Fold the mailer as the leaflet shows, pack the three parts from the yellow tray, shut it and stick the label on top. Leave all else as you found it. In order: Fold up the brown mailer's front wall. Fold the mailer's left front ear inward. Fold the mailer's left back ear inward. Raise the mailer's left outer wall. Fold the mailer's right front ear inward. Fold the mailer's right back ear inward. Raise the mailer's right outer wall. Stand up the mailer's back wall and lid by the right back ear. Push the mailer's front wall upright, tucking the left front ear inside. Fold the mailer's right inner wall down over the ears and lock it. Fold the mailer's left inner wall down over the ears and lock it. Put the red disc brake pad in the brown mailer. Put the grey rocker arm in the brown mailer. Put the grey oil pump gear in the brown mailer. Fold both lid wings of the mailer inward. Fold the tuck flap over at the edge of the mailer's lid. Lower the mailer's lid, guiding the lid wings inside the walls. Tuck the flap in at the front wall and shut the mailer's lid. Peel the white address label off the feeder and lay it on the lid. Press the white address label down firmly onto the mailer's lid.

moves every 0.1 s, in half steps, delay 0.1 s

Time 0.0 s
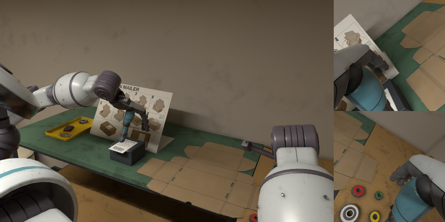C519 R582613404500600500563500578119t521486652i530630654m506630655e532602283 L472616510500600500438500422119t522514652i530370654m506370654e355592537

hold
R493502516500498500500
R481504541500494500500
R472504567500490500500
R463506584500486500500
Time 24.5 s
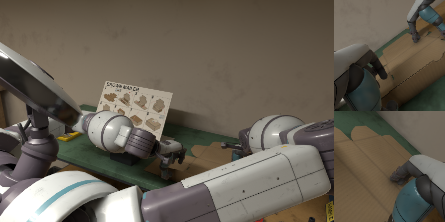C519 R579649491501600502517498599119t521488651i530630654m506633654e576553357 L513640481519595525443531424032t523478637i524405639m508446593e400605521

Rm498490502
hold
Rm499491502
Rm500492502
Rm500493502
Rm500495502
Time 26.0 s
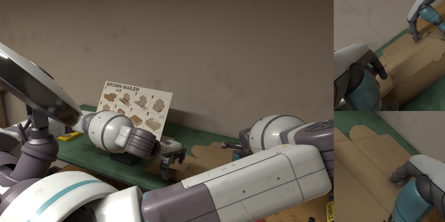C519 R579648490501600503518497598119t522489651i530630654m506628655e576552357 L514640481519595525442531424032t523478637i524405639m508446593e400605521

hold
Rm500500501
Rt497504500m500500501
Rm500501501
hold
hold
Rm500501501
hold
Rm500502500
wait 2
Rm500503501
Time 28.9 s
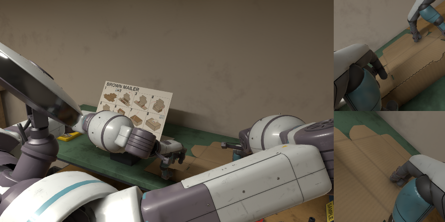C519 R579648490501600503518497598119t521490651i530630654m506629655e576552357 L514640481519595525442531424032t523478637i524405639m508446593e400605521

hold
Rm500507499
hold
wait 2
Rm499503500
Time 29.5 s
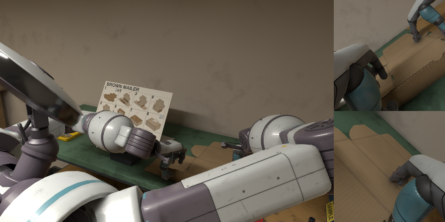C519 R579649490501600502518498598119t521489651i530630654m506633654e576552357 L514640481519595525443531424032t523478637i524405639m508446593e400605521

hold
Rm500502501
Rm500501501
hold
Rm500500501
hold
Rt498504501m500499501
hold
Rm500499501
Rm500498501
hold
hold
Rm500498501
Rm500497501
hold
hold
Rm500496501
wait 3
R506530498m500495502
R510534497497502503500
R517536496497504503500t498505501
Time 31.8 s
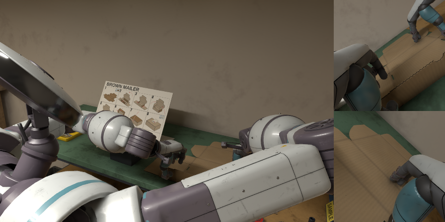C519 R579649490501600502518498598119t522488651i530630654m506632654e576552357 L514640481519595525443531424032t523478637i524405639m508446593e400605521

R523538497496504501500m499495502
R527540496496506501500m497495502
R530540496496508501500 L505506503
R530542496496508501500t495506501m496495502
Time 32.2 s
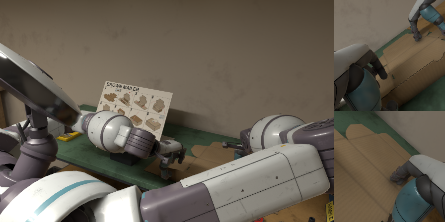C519 R581649491501600502521497598119t524487651i530630654m509631654e576553358 L513639481519595525443531424032t523478637i524405639m508446593e400605521

R526542494496506501500m495495502
R519542495
R513540494t494507501
Rt494507501m495495502
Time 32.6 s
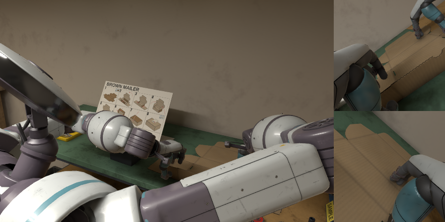C519 R584649491501600503524497597119t524486651i530630654m508631654e576552358 L513640481519595525443531424032t523478637i524405639m508446593e400605521

R512542496
Rm495494502
Rm495494502
Rm495494502
hold
Rm495494502
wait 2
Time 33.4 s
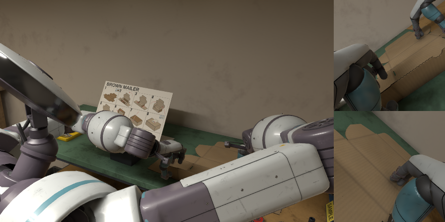C519 R584649491501600503524497597119t523486651i530630654m505630654e576552358 L513639481519595525443531424032t523478637i524405639m508446593e400605521

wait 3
Rm498495502
hold
Rm499495502
R511542494
hold
Rm499495502
hold
Rm500495502
hold
hold
Rt494507501
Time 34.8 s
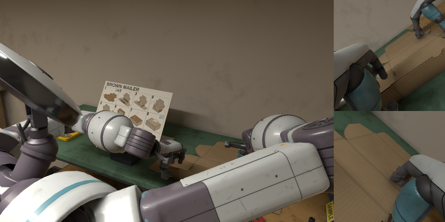C519 R584649491501600503525497597119t524487651i530630654m506631654e576552358 L513640481519595525443531424032t523478637i524405639m508446593e400605521

hold
Rm499494502
hold
hold
hold
Rm500494502
Rt493507501
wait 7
L496508521500504500500
Rm499494502 L489512540500506500500
L483514549498508501500e434496510
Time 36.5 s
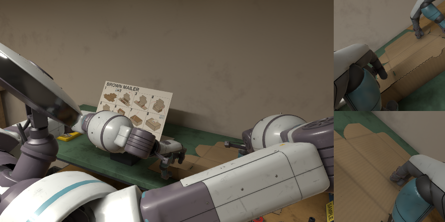C519 R584649491501600503525497597119t523487651i530630654m506630654e576552358 L513640482519595525442531425032t524478637i524405639m508446593e398605521

L488514548498508501500e435496509
L501512543495510504500e454496504
L519514539491512508500e471494503
L537518542487520513500e486490501
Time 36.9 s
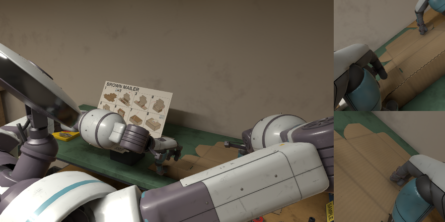C519 R584649491502600503525497597119t523487651i530630654m506630654e576552358 L510642491519595523437530428033t524478637i524405639m508446593e386604523

Rt495506501 L552522545484528515500e491492502
L562518535487540513500e498492501
L568510520492548506500e506492501
L568502502497554503500e513492500
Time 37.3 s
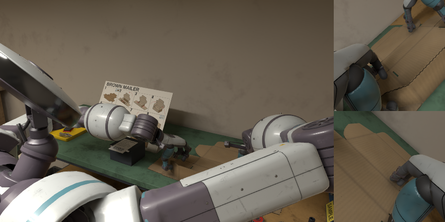C519 R584649491502600503525497597119t523487651i530630654m506630654e576552358 L518645498513599511421517441033t524479637i524405639m508446593e385602523

Rm499495502 L568502489497554503500e523492500
L564502477498552501500e532492498
L558504466498550501500e536494497
L548504461498548501500e536496497
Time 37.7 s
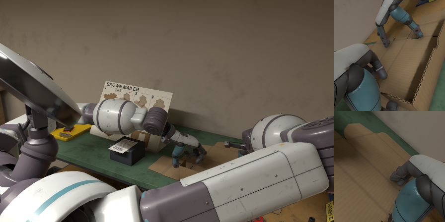C519 R584649491502600503525497597119t523487651i530630654m506630655e576552358 L531645495513599504404513475033t523479637i524405639m508446593e390600523

L540506457498544501500e537500495
L533508458498540501500e536506494
L529510456498538501500e533506494
L520514458497536503500e529506495
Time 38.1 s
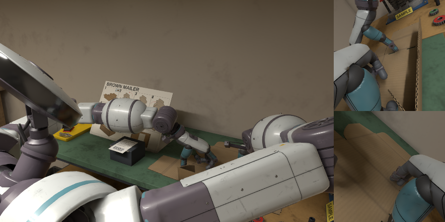C519 R584649491502600503525497597119t523487651i530630654m506630655e576552358 L539645486512599500401512507033t523479637i524405639m508446593e398599522

L513516462497530503500
L508516468498522501500
L507514474500514503500
L505514481
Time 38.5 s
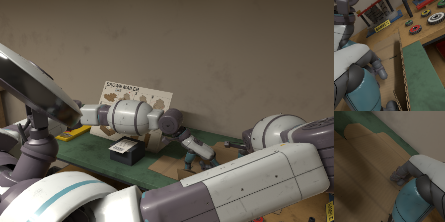C519 R584649491502600503525497597119t523487651i530630654m506630655e576552358 L541646477511599497405511529033t523479637i524405639m508446593e403601521

L504512489498502501500
Rt495506501 L503508497
hold
hold
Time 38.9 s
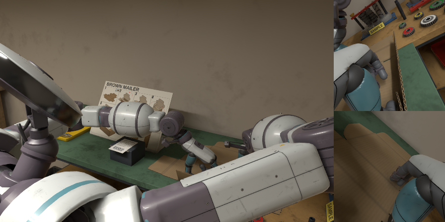C519 R584649491502600503525497597119t523487651i530630654m506630655e576552358 L540647474510599497406510532032t523478637i524405639m508446593e404602520

hold
Lt501501500
Rt496506501 L505508503t502501500
hold
Rm499495501
hold
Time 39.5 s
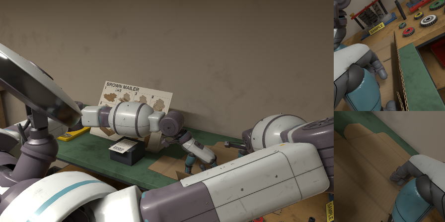C519 R584649491502600503525497597119t523487651i530630654m506630655e576552358 L541648474510599497406511532033t523479637i524405639m508446593e404602520

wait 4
Rm500495502
hold
hold
Lt501500501
hold
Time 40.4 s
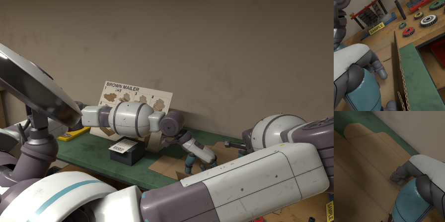C519 R584649491501600502525497597119t523487651i530630654m506630654e576552358 L541648474510599497406510532033t523478637i524405639m508446593e404602520

hold
Rm499495503
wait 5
Rm499495501
hold
hold
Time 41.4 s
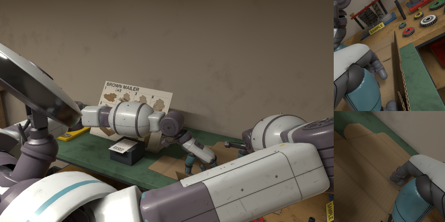C519 R584649491502600503525497597119t523487651i530630654m506630655e576552358 L540648474510599497406510532033t523478637i524405639m508446593e404602520

Lt501501500
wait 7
Rm499496502
hold
hold
hold
hold
hold
L503486513
L499462521
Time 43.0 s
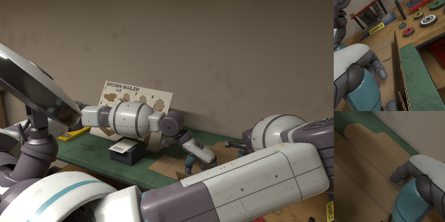C519 R584649491502600503525497597119t523487651i530630654m506630654e576552358 L541648474510599497406510532033t524479637i524405639m508446593e404602520

Rt495506501m498496502 L495440522e488464504
L487432516e484458505
L477430516t499500500e472460507
L466442522e462470507
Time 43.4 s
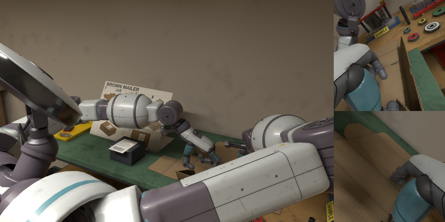C519 R584649491502600503525497597119t523487651i530630654m506630655e576552358 L538636477510599497406511532033t524479637i524405639m508446593e402596521

L463454527
L466470528
L481488531500498500500
L496502539500494500500
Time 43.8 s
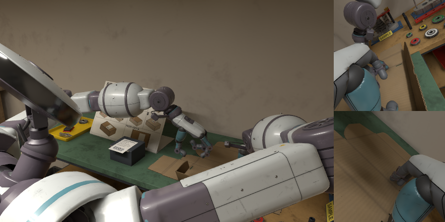C519 R584649491502600503525497597119t523487651i530630654m505630655e576552358 L530625481510599497406511532033t523479637i524405639m508446593e393591523

Rm499496501 L506518555498488501500
L511530571500484500500e486508501
L513540592499480498500e478512502
L513544608499476496500e476516502
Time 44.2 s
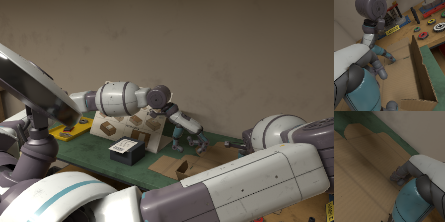C519 R584649491501600502525497597119t523487651i530630654m505630654e576552358 L529626492511599498404511524033t523479637i524405639m508446593e390592523

Rt496506501m500495502 L512548616500474497500e480520501
L513550615500474497500e487522500
L514548610500474497500e494520499
L512544598500476497500e494518499
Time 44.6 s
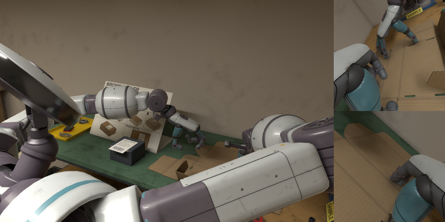C519 R584649491501600502525497597119t523487651i530630654m506630654e576552358 L531635514514599499401514507033t523479637i524405639m508446593e386596523

L510542576500482497500e497516500
L508546555502488499500e497516500
L508550529502494499500
Rm499495502 L507550512
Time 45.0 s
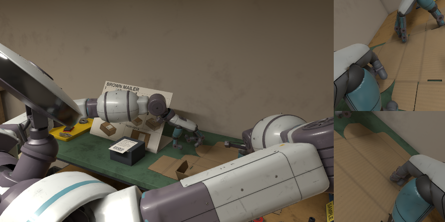C519 R584649491501600502525497597119t523487651i530630654m506630654e576552358 L532643531515599500401515493033t523479637i524405639m508446593e386600523

L507536505
hold
hold
hold
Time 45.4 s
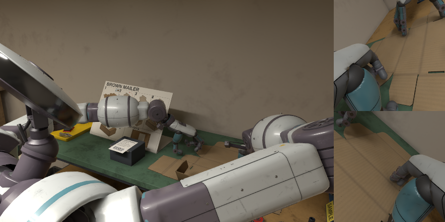C519 R584649491501600502525497597119t523487651i530630654m506630654e576552358 L532649532516599501402516493033t523479637i524405639m508446593e386603523

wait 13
Rm498495503
hold
hold
Rm499495502
hold
Rm499495501
hold
hold
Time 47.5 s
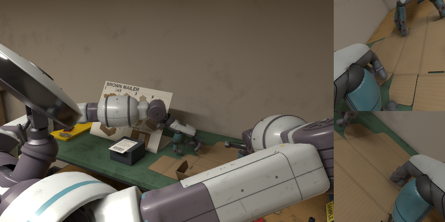C519 R584649491502600503525497597119t523487651i530630654m506630655e576552358 L532649532516599501402516493033t523479637i524405639m508446593e386603523

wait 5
Rm499496501
hold
hold
hold
hold
L503510503
L503518503
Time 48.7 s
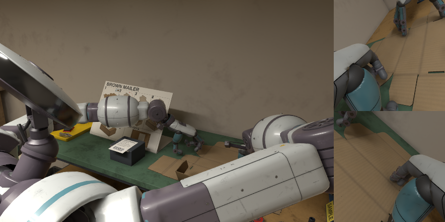C519 R584649491501600502525497597119t523487651i530630654m506630654e576552358 L532649532516599501402516493033t523479637i524405639m508446593e386603523

L503522503
Rm500495502 L504522502
L504516502
L504512502
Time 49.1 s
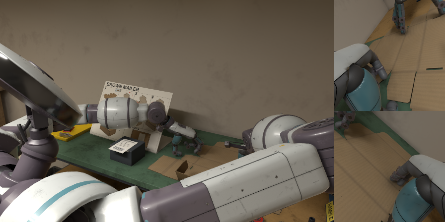C519 R584649491501600502525497597119t523487651i530630654m506630654e576552358 L532652532516599501402516493033t523479637i524405639m508446593e385604523

L505510503
L505512503
hold
Rm499495503 Lt501500500
hold
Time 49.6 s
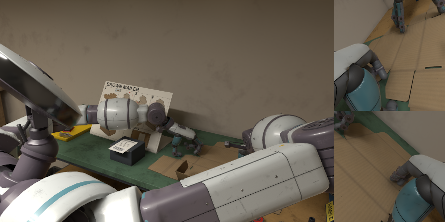C519 R584649491501600502525497597119t523487651i530630654m506631654e576552358 L531653532516599501402516493033t523479637i524405639m508446593e385605523

Lt501500501
Rt495506501m499495502
hold
hold
Rm499495501
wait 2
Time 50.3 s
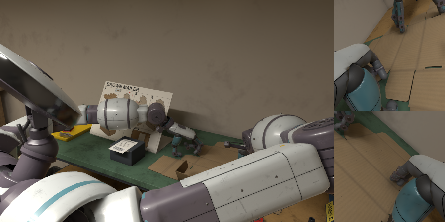C519 R584649491502600503525497597119t523487651i530630654m506630655e576552358 L531653532516599501402516493032t524478637i524405639m508446593e385605523

hold
L507510502
L514510499
L523512497
L525512496t500501501
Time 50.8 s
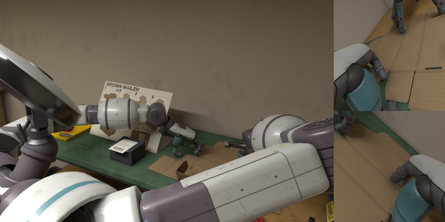C519 R584649491502600503525497597119t523487651i530630654m506630654e576552358 L533653531516599501402516493033t524478637i524405639m508446593e386605523

L520512496t501500501
Rt496506501 L517514496
L516514497t502498500
L514508499t503497499
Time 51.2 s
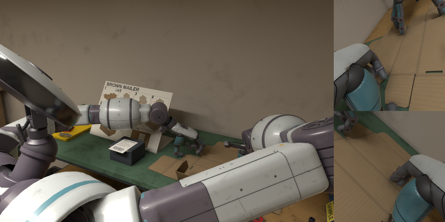C519 R584649491502600502525497597119t522487651i530630654m505630654e576552358 L534652531515599501401515493035t522481638i524405639m508446593e388605523

Rm501495502 L514498499t504496499
L516486495
L519474492t504495498
L522472490e513478500
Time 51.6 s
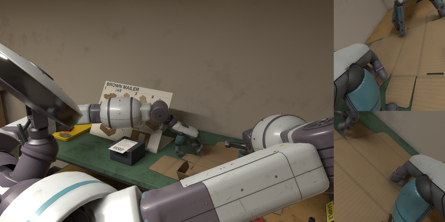C519 R585649490502600502525497597119t521487651i530630654m505630654e576552358 L535650530515599501401515493035t522481639i524405639m508446593e388604523

L527474489t505494497
Rm502495502 L530476486
Rm503495502 L533482486t505494497
L536490484
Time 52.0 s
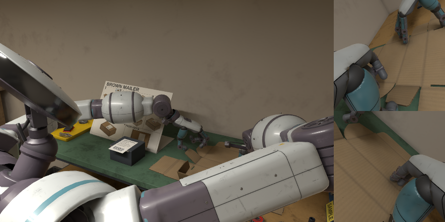C519 R585649490502600502526497597119t520487651i530630654m504631654e576552358 L537642529515599501401515494033t523479637i524405639m508446593e391600523

Rm504495501 L531498488
Rt500505501 L501510507500498497500
L467522526
Rm503494502 L457540532499498496500t502500502e447518504
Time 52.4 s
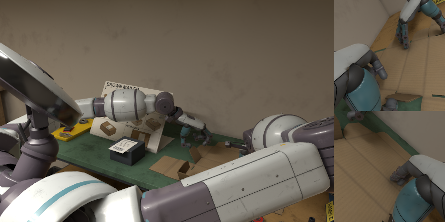C519 R586649490502600502526498597119t521487651i530630654m506631654e576552358 L539640528516599501401516493029t526475635i524405639m508446593e394599522

L467550526t499502502
R502542496 L484558515t497503501
L502552506t497503501
L521538494
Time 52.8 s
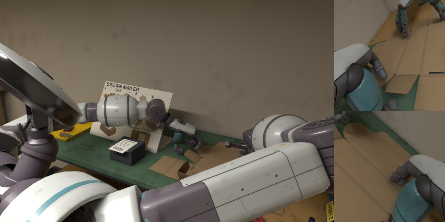C519 R586649490502600502526497596119t521487651i530630654m506631654e576552358 L532649532518598501402518493031t525477637i524405639m508446593e385603523

L534518485
Rt499506501 L542498482
L542484482e537482498
Rm503494503 L539472481
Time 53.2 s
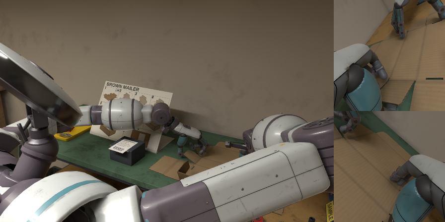C519 R586649490502600502526497596119t521487651i530630654m506631654e576552358 L539650528518598501402518493033t524479637i524405639m508446593e390605522

L539464481
L545470479
L551480477
L555496473t500499499
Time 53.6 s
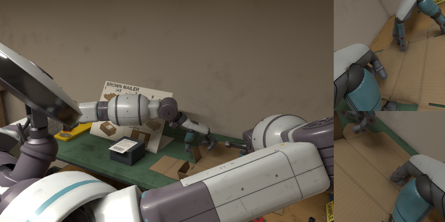C519 R586649490502600503526497596119t521487651i530630654m506631655e576552358 L547643523518598501402518493034t523479638i524405639m508446593e398601522

L555508473e549492491
Rm503494501 L552522476
L546532478
L536534484t501499500
